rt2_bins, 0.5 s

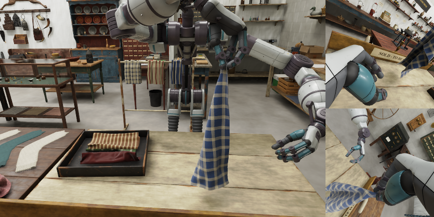R 848 120 1295, 34 0 -94, -17 98 -6, 0, tips 17 50 153, 30 62 155, 6 65 155. L 716 374 936, -4 -88 -47, -100 5 0, 29, tips 21 -33 153, 30 -83 154, 6 -83 155. Base. Camera 1499 11 1402, -93 -11 -36, -11 99 -2

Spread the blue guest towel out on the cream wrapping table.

0 128 128 128 128 128 128 254 128 128 128 128 128 128 128 128 128 128 128 128 128 128 128 191 128 128 128 128 128 128 128 128 128 128 128 128
